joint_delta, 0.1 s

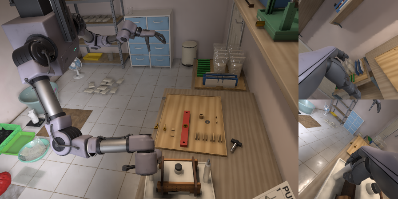R joints 19 34 79 72 -99 -87, 463 -404 120, 1 3 -100, 5 100 4, 15, tips 14 32 124, 22 64 125, 5 61 124, -12 43 56, -28 40 51. L joints -8 51 132 19 -57 39, 499 380 347, 43 0 -90, -90 0 -43, 96, tips 15 12 123, 26 -105 124, 5 -106 125, -16 -106 122, -40 -102 103. Torso joints 558. Base. Camera 541 -902 872, -8 79 -61, 100 4 -8

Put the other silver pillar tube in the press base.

R499501502500500502501t500500500i500501500m500500500r500500500l500499501 Lt500500500 B500500500
